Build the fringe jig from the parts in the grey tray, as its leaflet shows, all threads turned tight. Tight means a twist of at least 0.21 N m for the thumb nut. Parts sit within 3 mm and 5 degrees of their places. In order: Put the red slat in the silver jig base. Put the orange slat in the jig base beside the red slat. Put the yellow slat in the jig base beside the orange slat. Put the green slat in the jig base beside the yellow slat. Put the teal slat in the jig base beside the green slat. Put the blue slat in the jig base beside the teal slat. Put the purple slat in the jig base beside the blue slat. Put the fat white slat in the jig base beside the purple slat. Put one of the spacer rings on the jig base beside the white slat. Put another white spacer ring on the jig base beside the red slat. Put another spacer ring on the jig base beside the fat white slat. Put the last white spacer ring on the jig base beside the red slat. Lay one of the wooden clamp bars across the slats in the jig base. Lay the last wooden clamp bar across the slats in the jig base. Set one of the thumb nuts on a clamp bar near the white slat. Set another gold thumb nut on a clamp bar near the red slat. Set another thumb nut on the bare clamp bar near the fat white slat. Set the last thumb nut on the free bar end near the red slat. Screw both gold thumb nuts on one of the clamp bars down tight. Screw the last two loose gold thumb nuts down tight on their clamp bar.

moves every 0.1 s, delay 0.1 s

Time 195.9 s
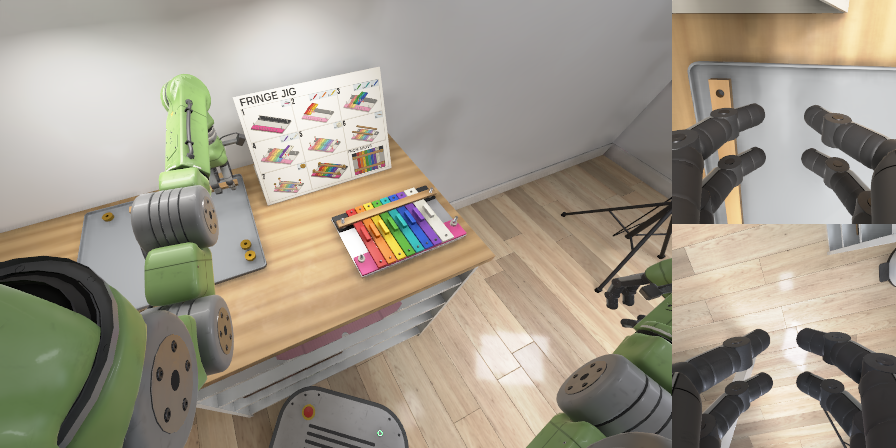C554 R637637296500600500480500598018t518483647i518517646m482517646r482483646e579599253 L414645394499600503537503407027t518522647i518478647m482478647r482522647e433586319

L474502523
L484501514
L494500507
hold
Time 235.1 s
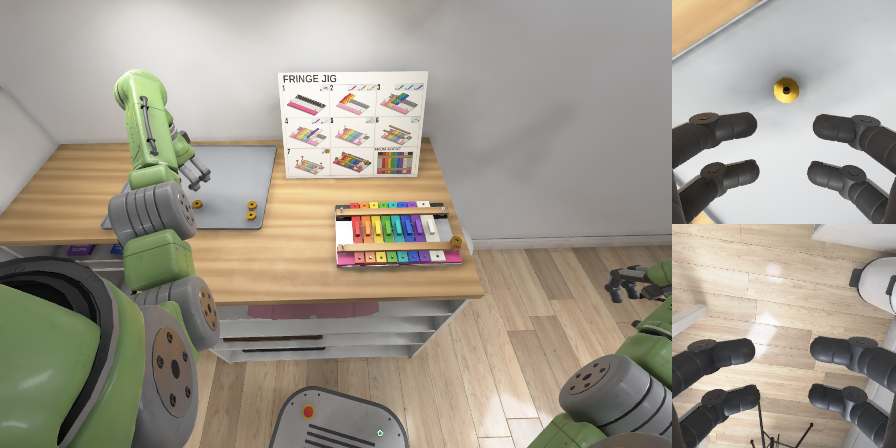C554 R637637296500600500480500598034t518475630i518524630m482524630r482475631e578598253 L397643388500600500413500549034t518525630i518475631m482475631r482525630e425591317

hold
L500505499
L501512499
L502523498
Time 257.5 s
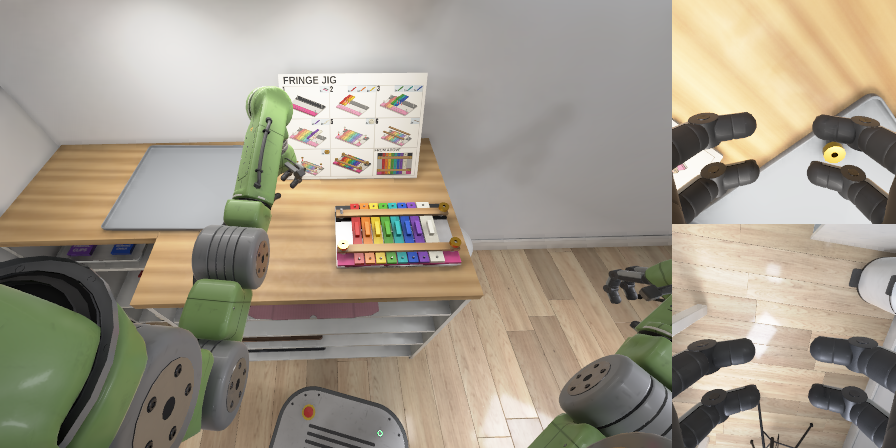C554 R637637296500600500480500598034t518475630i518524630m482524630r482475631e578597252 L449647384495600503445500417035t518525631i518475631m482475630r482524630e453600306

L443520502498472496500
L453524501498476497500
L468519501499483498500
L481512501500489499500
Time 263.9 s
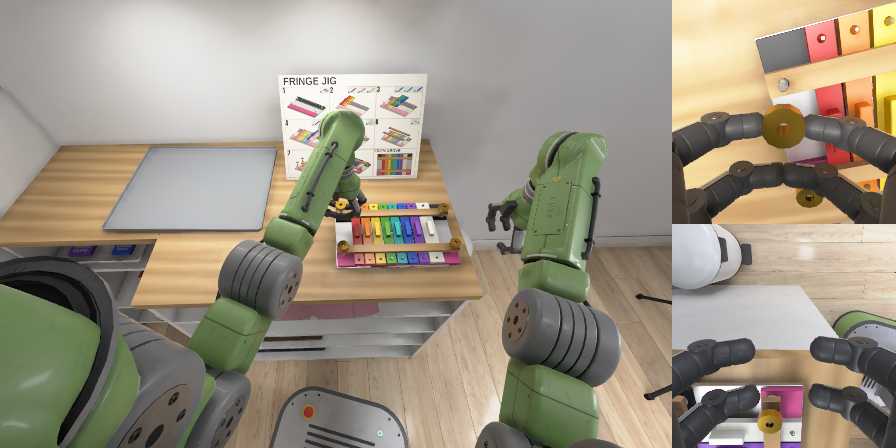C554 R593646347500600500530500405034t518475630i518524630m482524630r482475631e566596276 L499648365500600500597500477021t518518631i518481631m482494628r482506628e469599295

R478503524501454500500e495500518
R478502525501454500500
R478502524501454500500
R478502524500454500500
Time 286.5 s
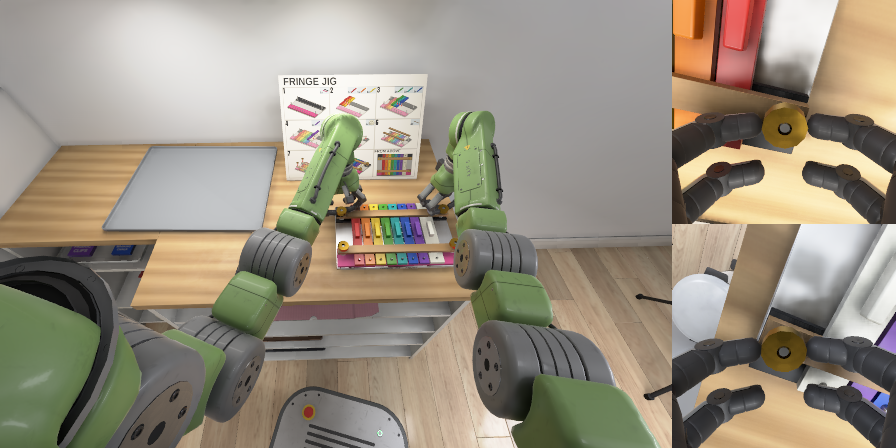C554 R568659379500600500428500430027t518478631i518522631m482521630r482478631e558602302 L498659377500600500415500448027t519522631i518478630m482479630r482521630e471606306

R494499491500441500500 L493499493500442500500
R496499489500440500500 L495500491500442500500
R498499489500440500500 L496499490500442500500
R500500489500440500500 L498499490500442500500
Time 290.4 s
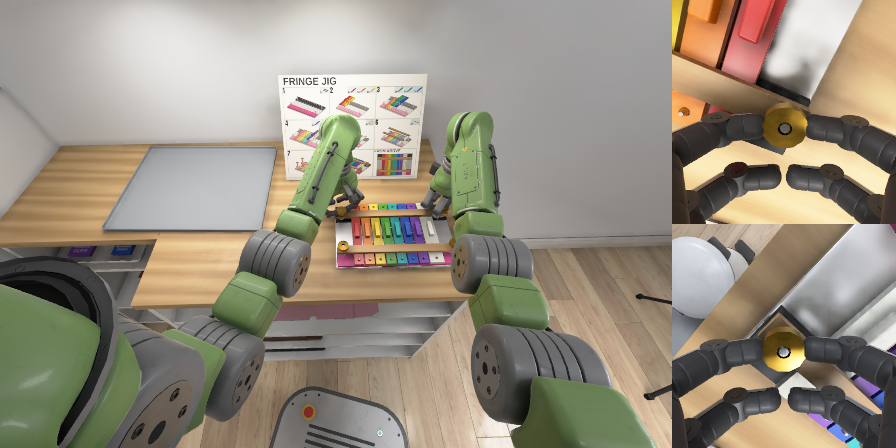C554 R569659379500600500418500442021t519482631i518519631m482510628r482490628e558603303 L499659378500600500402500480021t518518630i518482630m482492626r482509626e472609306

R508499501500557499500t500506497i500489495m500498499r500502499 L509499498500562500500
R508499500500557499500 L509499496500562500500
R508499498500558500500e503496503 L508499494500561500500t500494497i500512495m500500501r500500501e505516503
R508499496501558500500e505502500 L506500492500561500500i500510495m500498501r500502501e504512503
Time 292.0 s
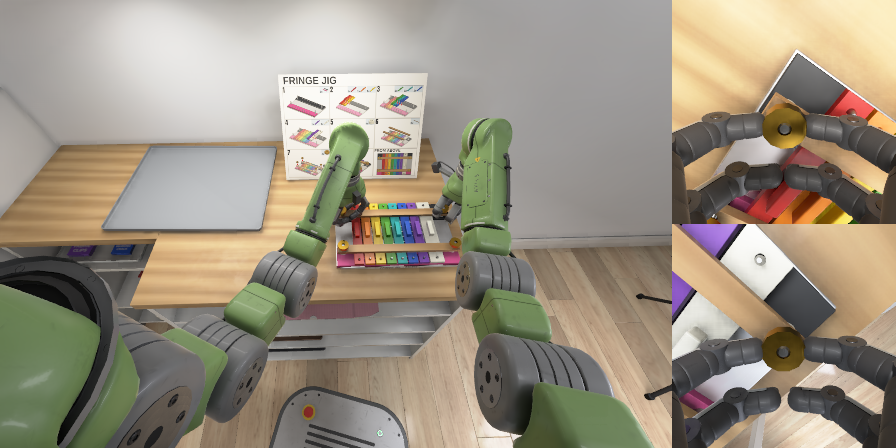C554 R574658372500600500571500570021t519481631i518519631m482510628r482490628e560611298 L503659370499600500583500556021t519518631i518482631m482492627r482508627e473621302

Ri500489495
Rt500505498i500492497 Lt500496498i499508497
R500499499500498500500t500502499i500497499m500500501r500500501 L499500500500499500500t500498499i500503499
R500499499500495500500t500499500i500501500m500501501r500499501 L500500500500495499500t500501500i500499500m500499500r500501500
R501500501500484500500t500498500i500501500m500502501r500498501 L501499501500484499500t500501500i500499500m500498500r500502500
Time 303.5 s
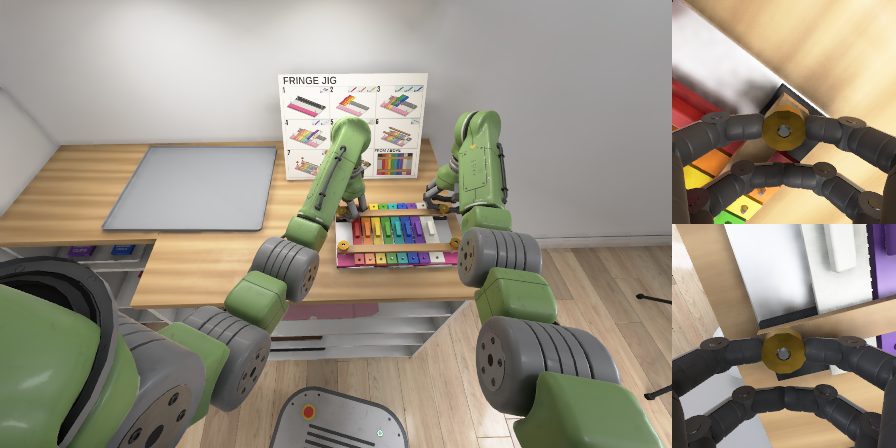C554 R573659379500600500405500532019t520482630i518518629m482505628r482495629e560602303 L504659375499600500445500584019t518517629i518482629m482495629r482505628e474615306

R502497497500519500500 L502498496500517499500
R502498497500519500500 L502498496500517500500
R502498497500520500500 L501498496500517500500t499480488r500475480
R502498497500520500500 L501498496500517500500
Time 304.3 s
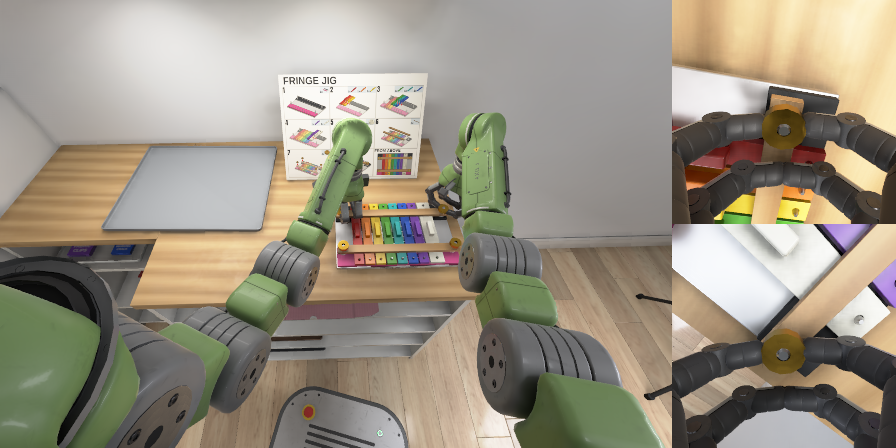C554 R575659378500600500433500574019t517482630i518518630m482505629r482495629e561604302 L505659374500600500487500599019t519517631i518482630m482495629r482505629e475617305

R500498499500504500500 Lt499480486
R500498499
L500499498
hold
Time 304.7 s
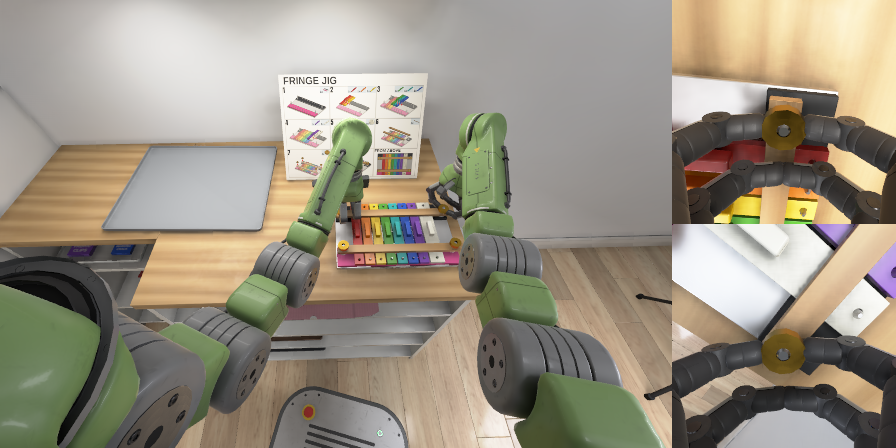C554 R575659378500600500435500576019t517482630i518518630m482505629r482495629e561604302 L505659374500600500489500599019t518517630i518482630m482495629r482505629e475618305

R500498499500501500500 L501499498500501500500
R500498498500504500500 L501499497500504500500
R501498498500509500500 L501499497500508500500
R501498497500515500500t502521487i499472482 L500499496500514501500
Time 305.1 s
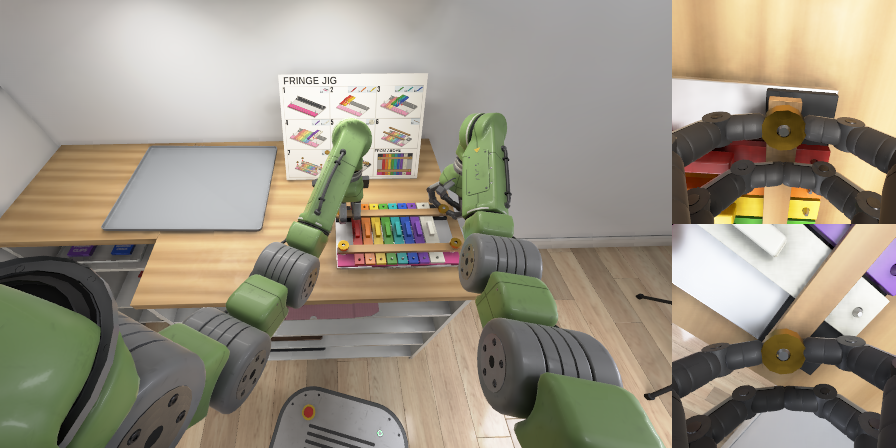C554 R575659378500600500439500580019t517482630i518518630m482505629r482495629e561604302 L505659373500600500495500600019t518517630i518482630m482495629r482505629e475618305

R502498496500518500500 L500499495500518501500
R501498497500515500500i499472482 L500499495500515500500
R500498497500510500500t499520487i499471481 L500498496499510500500
R499497498500505500500i499472481
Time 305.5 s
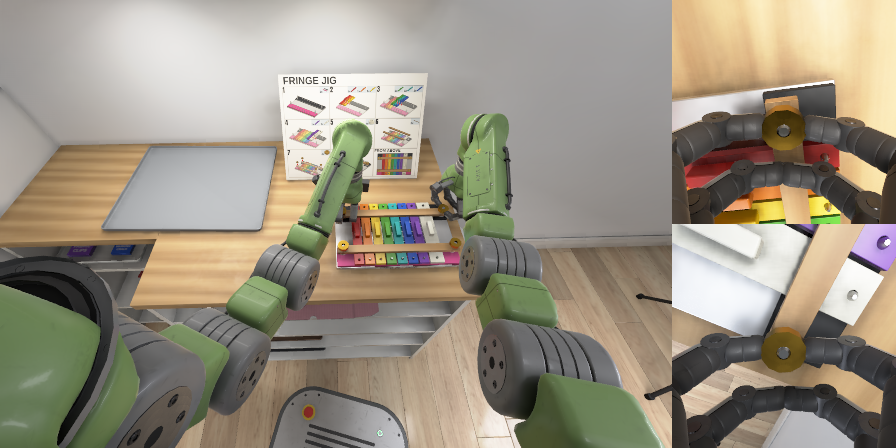C554 R575659377500600500457500590020t520482630i518518630m482505629r482495629e561605301 L504659372500600500517501599019t518517630i518482630m482495629r482505629e474619304

L500499498500502500500
R499498498
R499498498501501500500
L500499498500499500500
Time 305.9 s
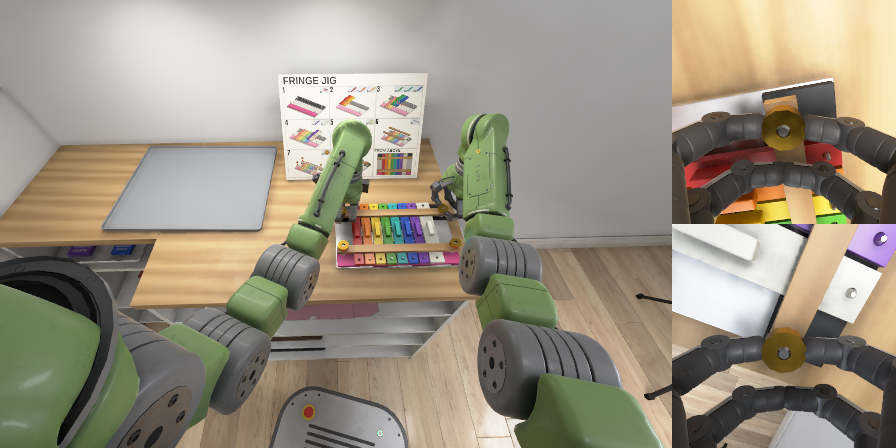C554 R575659377500600500458500591019t520483631i518518630m482505629r482495629e561606301 L504659372500600500518500598019t518517630i518482630m482495629r482505629e474619305

hold
R499498499500501500500 L500499498500500500500
R500498498500505500500 L500499497500504500500
R500498497500510500500 L500499496500509500500
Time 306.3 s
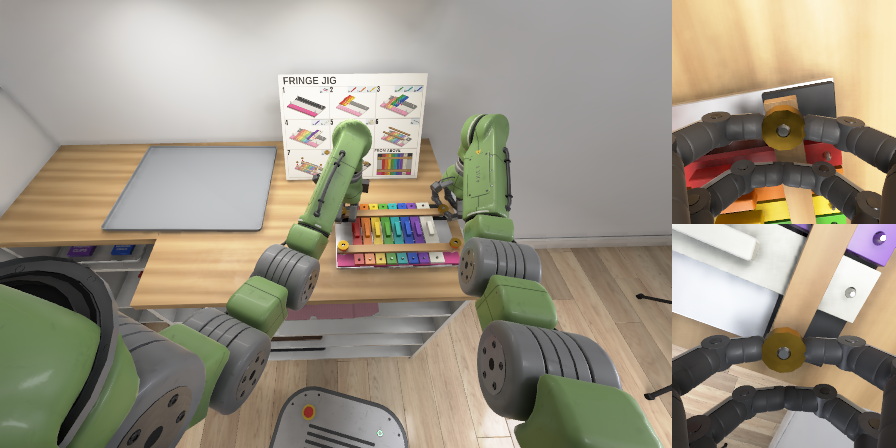C554 R575659377500600500460500592020t520482631i518518630m482505629r482495629e561606301 L504659372500600500519500598019t518517630i518482630m482495629r482505629e474619305

R500498496500515500500 L500499495500514500500
R500498496500518500500 L499499495500517500500
R500498496500516500500 L499499495500515500500
R500498497500511500500 L499499496500510500500
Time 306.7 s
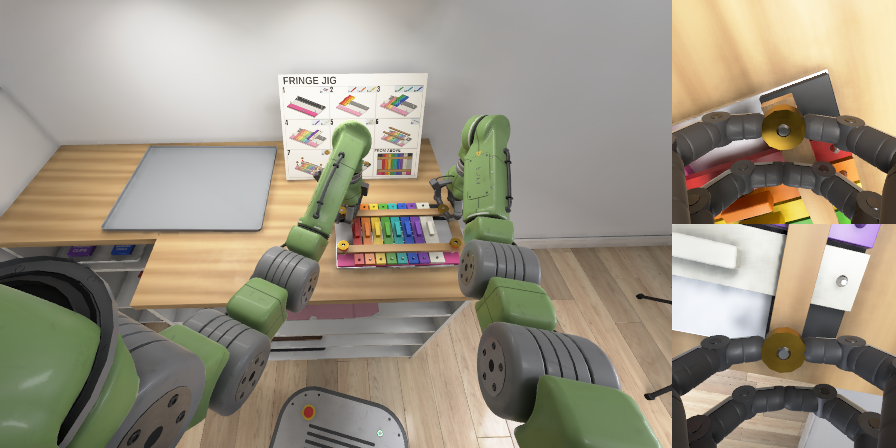C554 R576659376500600500481500598020t520482631i518518630m482505629r482495629e561607300 L504659371500600500541500591019t518517631i518482630m482495629r482505629e474620304

R500498498500506500500 L500499497500505500500
hold
hold
R500498498500506500500 L499499497500504500500
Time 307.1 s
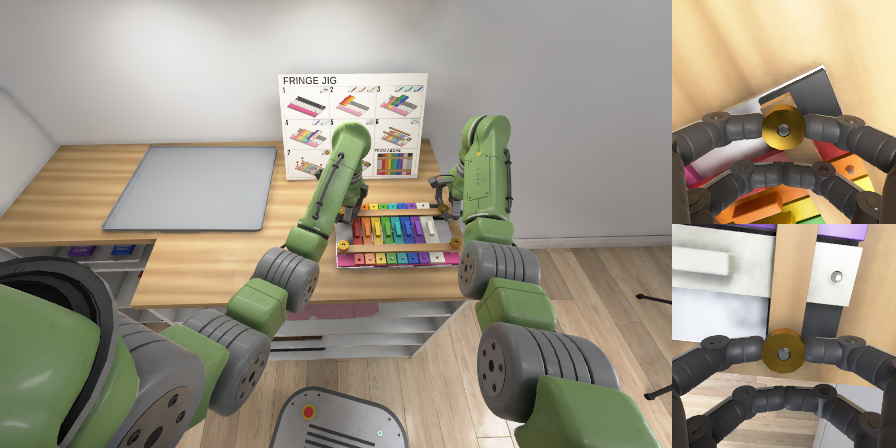C554 R576659376500600500484500599020t520482631i518518630m482505629r482495629e561607300 L504659371500600500544500590019t518517631i518482630m482495629r482505629e474620304

R500498497500511500500e501499502 L499499496500509500500e500496499
R500498496500516500500 L498499496500515500500e499496499
R502498496501518499500 L498499495500518501500e500499499
R503498496501516500500t498520486i500473482 L498499496500515501500e500501500
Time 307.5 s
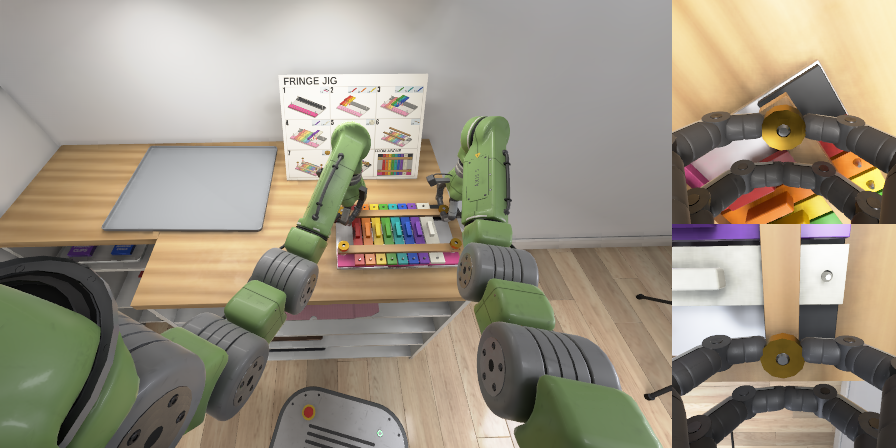C555 R575659375500600500506500600017t520484630i518517629m482505629r482495629e561609299 L504659370500600500562500578019t518517631i518482630m482495629r482505629e474619303

R504498497500511500500 L498499496500510501500
hold
R504498498 Lt500479485i500527483
L499499498500500500500
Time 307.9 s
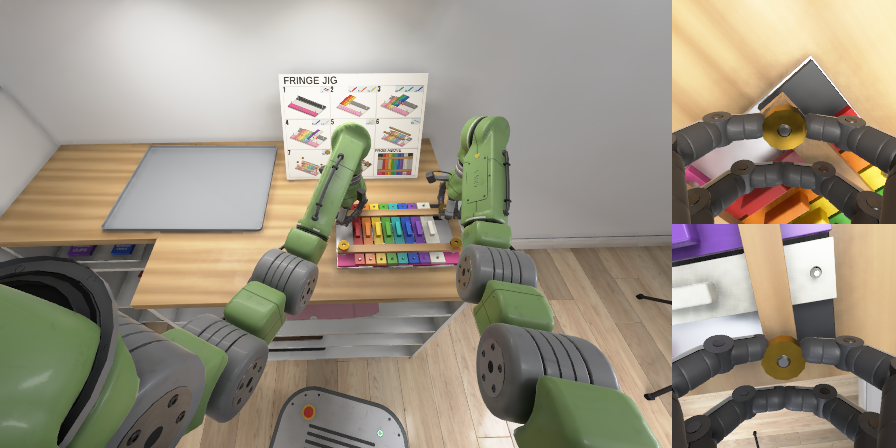C555 R575659374500600499512501599016t521484630i518517630m482505629r482495629e561609299 L504659370500600500567500575019t518517631i518482630m482495629r482505629e474619303

hold
hold
L499499497500504500500
L499499496500509500500
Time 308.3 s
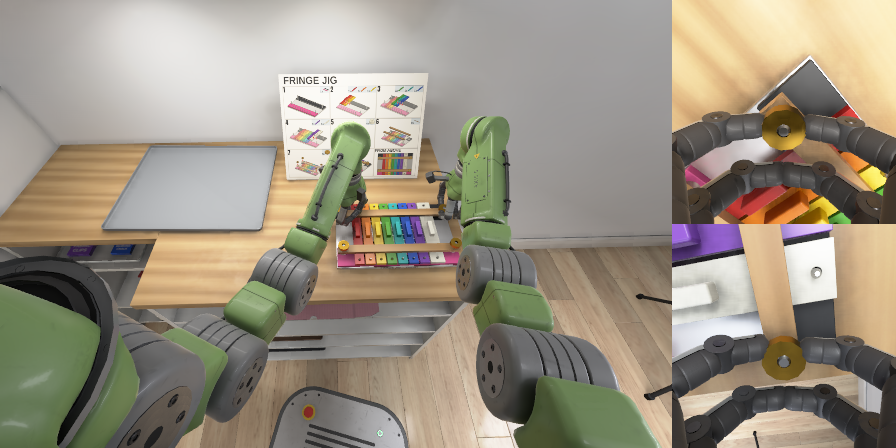C555 R575659374500600499512501599016t521485630i518517630m482505629r482495629e561609299 L504659370500600500568500573019t518517630i518482630m482495629r482505629e474620303

L498499496500515500500
Ri501473482 L497499496501518501500
Ri501473482 L497499496501515501500
Ri502473482 L498499496500510500500
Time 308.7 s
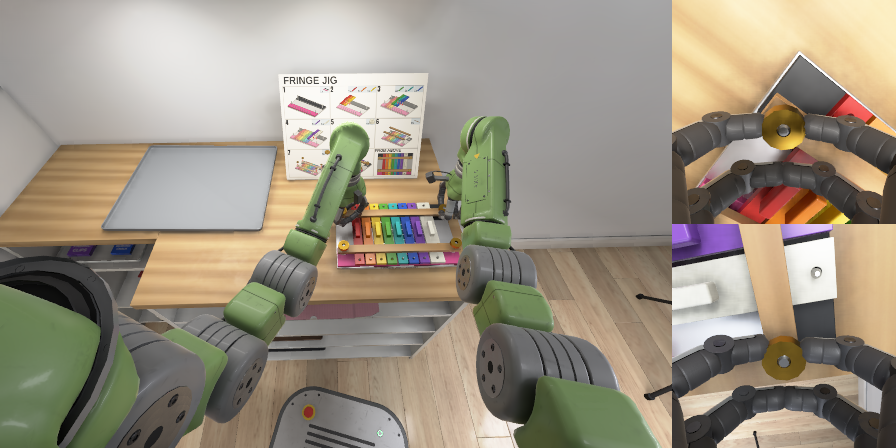C555 R575659374500600499512501599016t521485630i518517630m482505629r482495629e561609299 L503659369500600500582500557019t518517631i518482630m482495629r482505629e474621302

Ri502473482
Ri502473482
Ri502473482
Ri502473482
Ri502473482 L499499498500501501500
Ri502473482 L499499497500505501500
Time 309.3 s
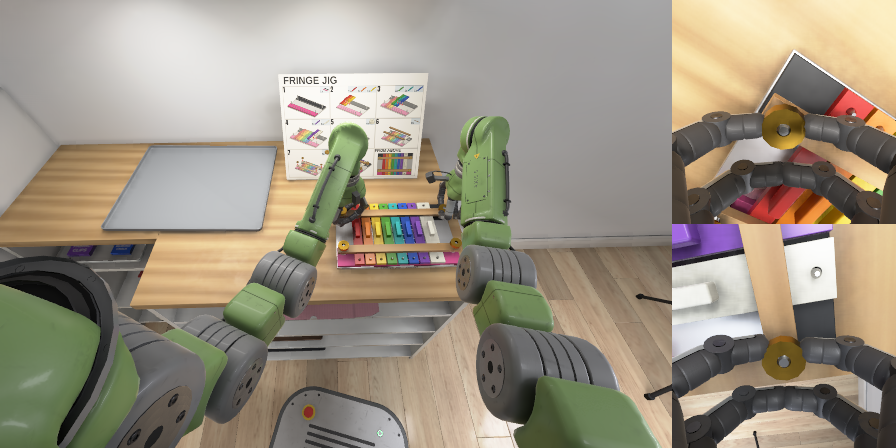C555 R575659374500600499512501599016t521485630i518517630m482505629r482495629e561609299 L503659369500600499585500553019t519517630i518482630m482495629r482505629e474621302

Ri502473482 L498499497501509500500
Ri503473482 L497499497501514500500
Ri503473482 L497499496500518500500
Ri503472482 L497499497500516501500
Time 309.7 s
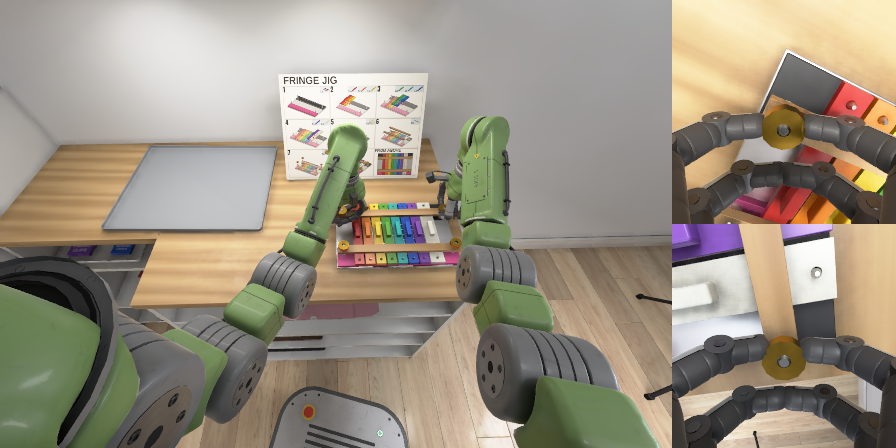C555 R575659375500600499512501599016t521485630i518517630m482505629r482495629e561609299 L502659369500600500593500537019t519517630i518482630m482495629r482505629e473622302

Ri503473482 L497499497500510500500
Ri503473482 L498499497500505500500
Ri503472482
Ri503473482
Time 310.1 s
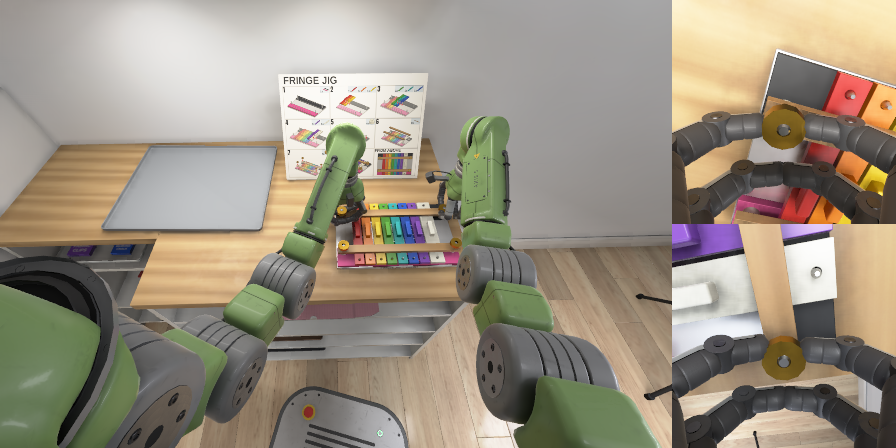C554 R575659375500600499512501599016t521485630i518517630m482505629r482495629e561609299 L502659369500600500596500528019t519517630i518482630m482495629r482505629e473622302

Ri503472482
Ri504473482 L500499498
Ri504472482
Ri504472482
R505498498t497518486i504472482
Ri504472482 L501499498500500500500
Ri504472482
Rm500476480 Lr500476480
Rr500524479 Lm500524479r500477480
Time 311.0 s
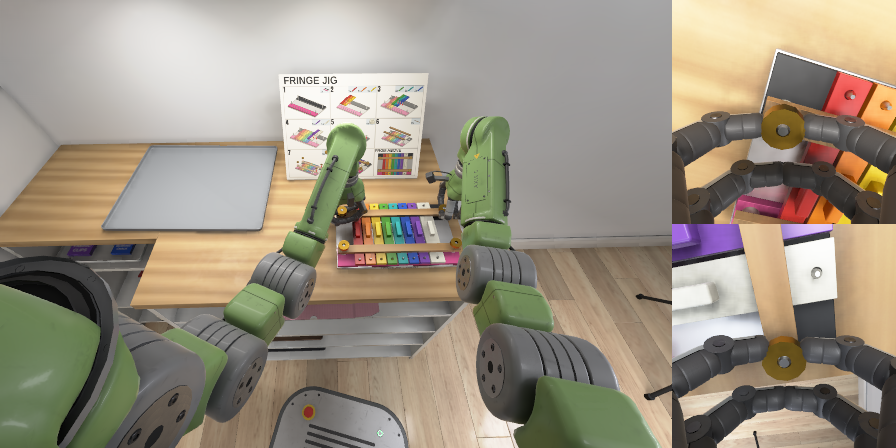C554 R575659375500600500512500599016t520485629i518517630m482505629r482495629e561609299 L502659369500600499596500529019t519516630i518481630m482495629r482505629e473622302

Rm500477480 L501499498500500500500i500528482
Rr500523480 Lm500523479
Rm500478480r500522480 Lm500522479r500478479
Rm500479480
Rr500521480 Lm500521479r500479480
Rr500522480 Lt500488493i500517492m500511491r500489491
Rm500478481 L500499498501500501500t500499500i500503500m500497500r500503500
Rm500477481r500523481 L500499498501493501500t500501500i500500501m500495501r500506501
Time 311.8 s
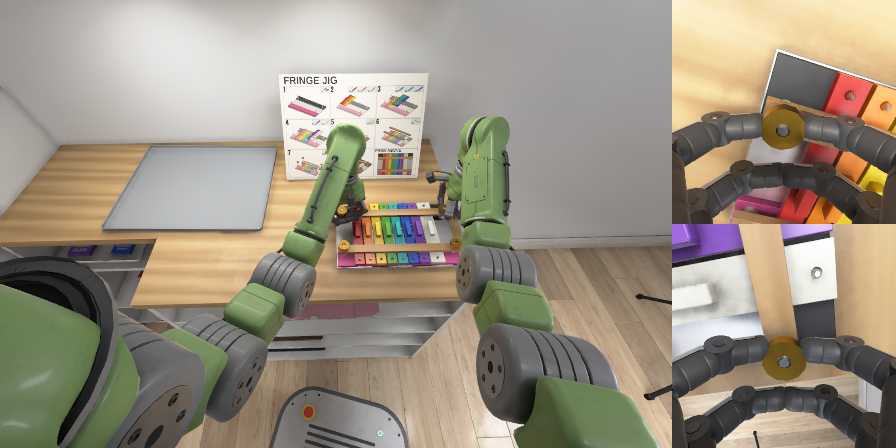C554 R575659375500600500512500599016t520485629i518517630m482505628r482495628e561609299 L502659369500600500595500530020t519517631i518481631m482494628r482505627e473622302

L502499499500481501500t500501499i500499500m500493501r500507501
L504500500500468500500t500501499m500494501r500506501
Ri500472481m500476481r500524480 L506499502500457500500t500501499i500498499
L506499504500451500500t500506499i500492499m500489501r500511501
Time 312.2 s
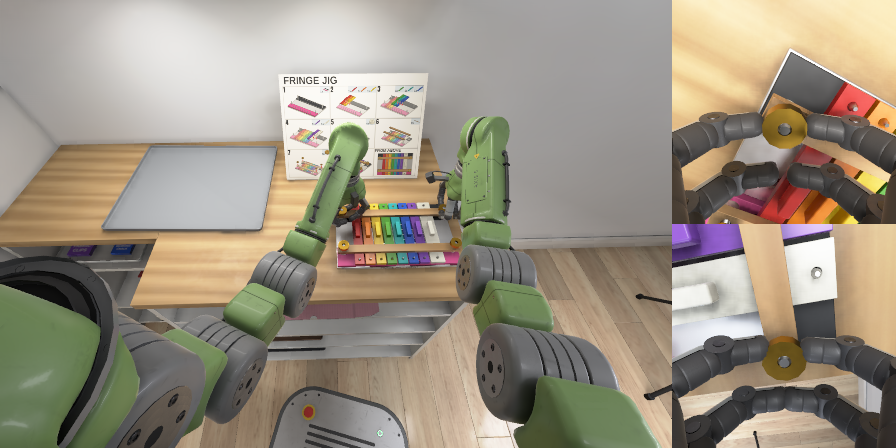C554 R575659375500600500512500599016t520485629i518517630m482505628r482495628e561609300 L503659369500600500581500559025t519520631i518480631m482488629r482512629e474620302

L505498506500449500500i500491499m500489501r500511501
L504498506501449500500t500503500i500494500m500491501r500509501
Ri506472481m500475481r500525480 L502498506501449500500t500498501i500500501m500496501
Ri506472481 L501499505500458500500i500504501
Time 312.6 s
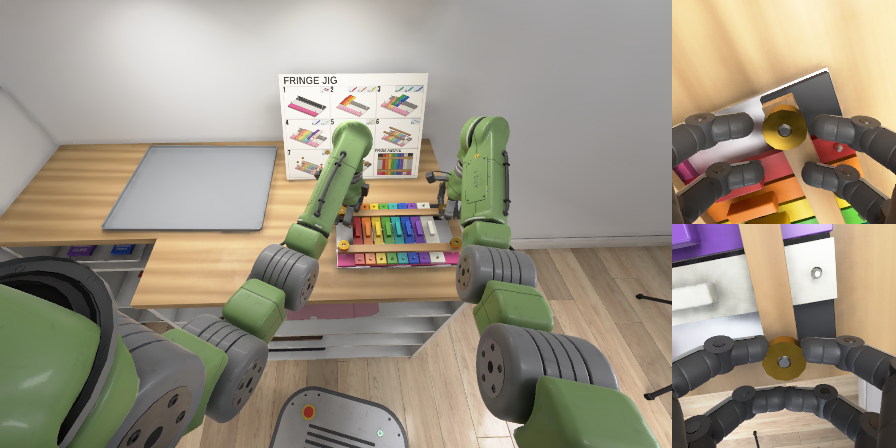C554 R575659375500600500512500599016t520485629i518517630m482505628r482495629e561609300 L505659372500600500512500599037t519525630i518472631m482477630r482522630e475615304

Ri506472481 L501499502500477500500t500497500i500505500m500501500
Ri506472481 Li500505500m500501500r500500501
Ri506472481
Ri506472481
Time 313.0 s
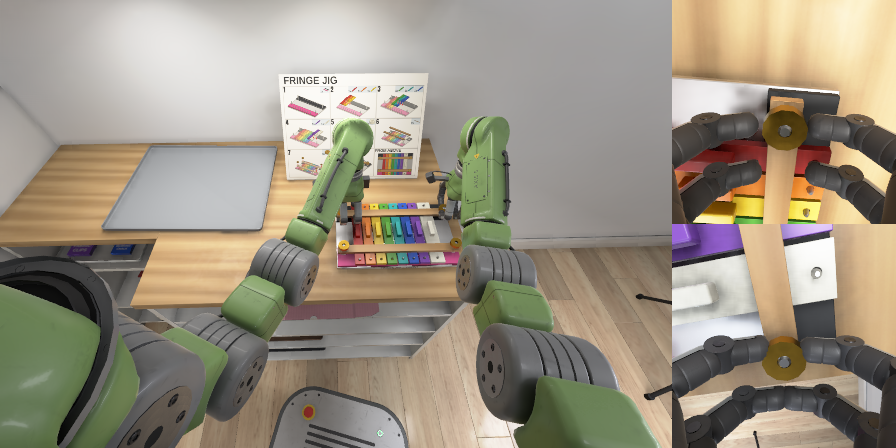C554 R575659375500600500512500599016t520485629i518517630m482505629r482495629e561609300 L505659373500600500492500600028t519522630i518478631m482478631r482523631e475614304

Ri506472481 Lm500501500r500499500
Ri506472481
Ri507472481 Lr500499500
Ri507472481
Ri507472481
Ri507472481
Ri507472481
Ri507472481 Lt500498500i500503500m500502500r500498500
Ri507472481 L502499498500501500500t500496500i500505500m500505500r500495500
Ri507472481 L502499498500502500500t500496500i500506500r500495500
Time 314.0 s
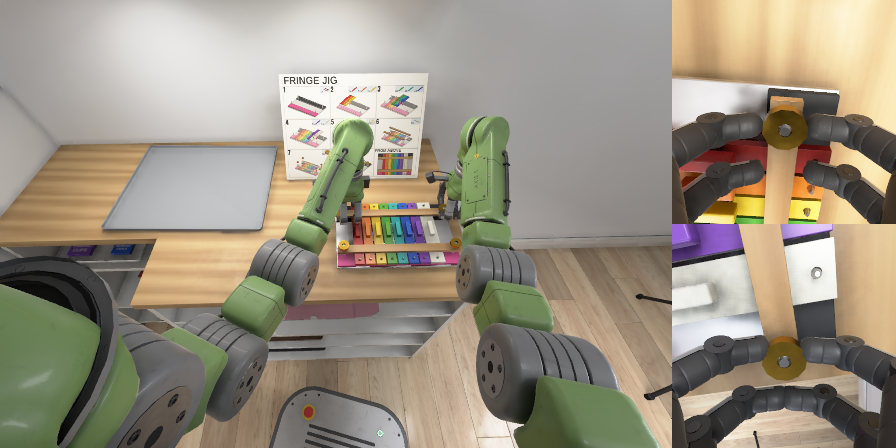C554 R575659375500600500512500599016t520485629i518517630m482505629r482495629e561609300 L505659373500600500492500600025t519521631i518480631m482480630r482520631e475614304

Ri507472481 Lt500501500i500500499m500505500r500495500
Ri507472481 Lm500505500r500495500
Ri508472481 Lm500505500r500495500
Ri508472481 Lm500505500r500495500
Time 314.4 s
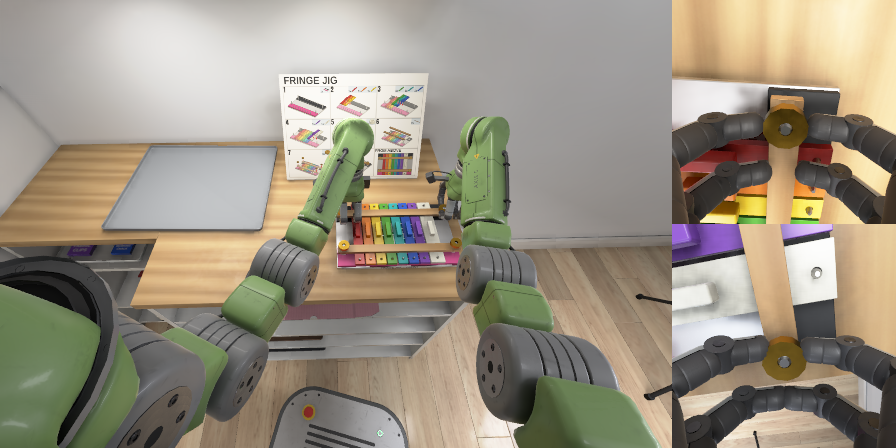C554 R575659375500600500512500599016t520485629i518517630m482505629r482495629e561609300 L505659373500600499494501600026t519522631i518479631m482486631r482514631e475614304

Ri508472481 Lm500505500r500495500
Ri508472481 Lm500505500r500495500
Ri508472480 L501499498500503500500m500505500r500495500
Rt497518487i508472480 L501499497500507500500m500505500r500495500
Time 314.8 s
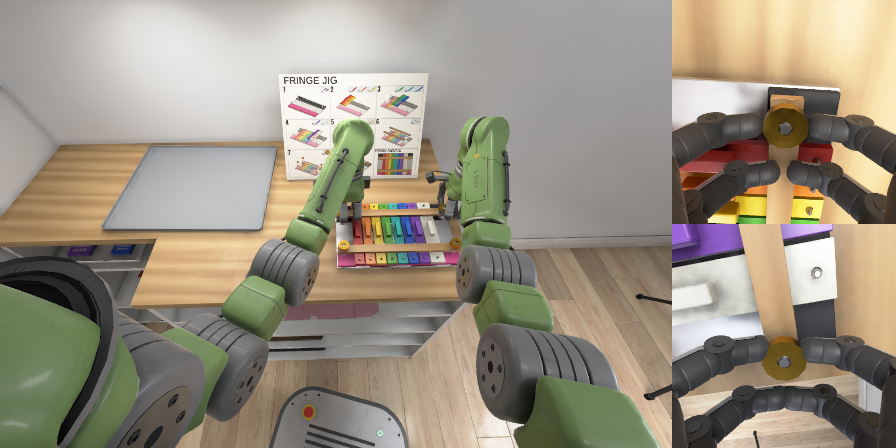C554 R575659375500600500512500599016t520485629i518517630m482505629r482495629e561609300 L505659373500600499496501600027t519522631i518479631m482492631r482508631e475614304

Ri508472480 L500499497500512500500t500495499i500504499m500503498r500496498
Ri508472481 L500499496501515500500t500487494i500516492m500513490r500487490
Rt497518486i508472480 L500499496501516500500t500481489i500525484m500522481r500478481
Ri508472480 L501499495500517501500t500479487i500528481m500524480r500476479
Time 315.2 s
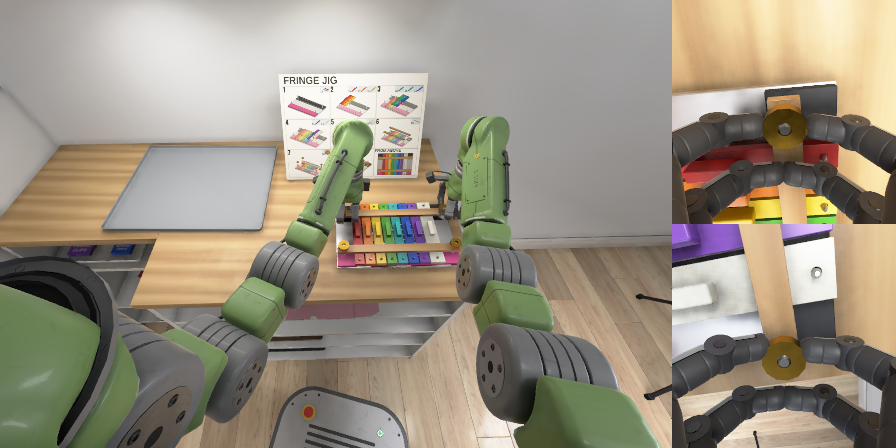C554 R575659375500600499512501599016t521484629i518517630m482505629r482495629e561609299 L505659372500600500518500598020t519518630i518482629m482495628r482505628e475616303

Ri509472480 L500498496500517501500t500479487i500528481m500525481r500475480
Rt497518487i509473481 L500498496500516500500i500527483
Ri509473481 L500497496500512500500t499480489
Ri509473481 L500498497500508500500
